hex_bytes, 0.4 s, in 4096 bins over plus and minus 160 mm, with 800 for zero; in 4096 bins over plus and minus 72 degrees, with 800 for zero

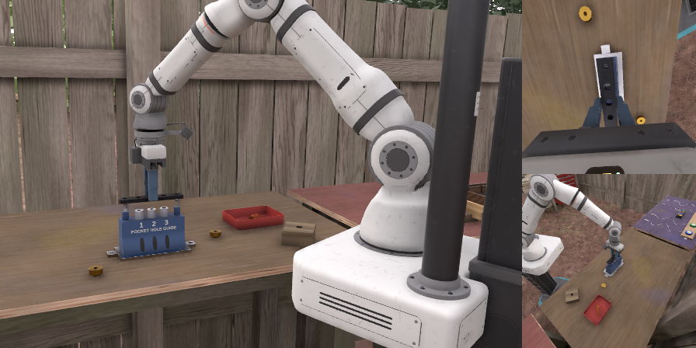R -250 326 1229, 1 100 -1, 43 -1 -90, 26. Base. Camera 469, 1 21 98, 100 -3 0

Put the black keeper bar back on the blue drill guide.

80380481C800800800E4D800800800
